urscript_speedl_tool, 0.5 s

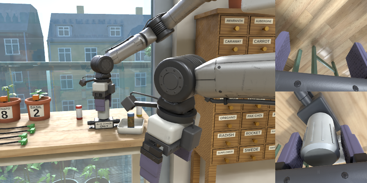R -144 239 917, 0 100 0, 23 0 97, 60. L 55 219 404, -11 98 17, 69 -5 72, 94. Base. Camera 331, 0 19 98, 100 1 0

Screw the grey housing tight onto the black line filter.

speedl(in_tool([0.000, 0.000, 0.000, 0.00, 0.00, -1.13]), a=5) # right
rq_move(92) # right
speedl(in_tool([0.000, 0.000, 0.000, 0.00, 0.00, 0.00]), a=5) # left
rq_move(0) # left
set_base([0.000, 0.000, 0.000])
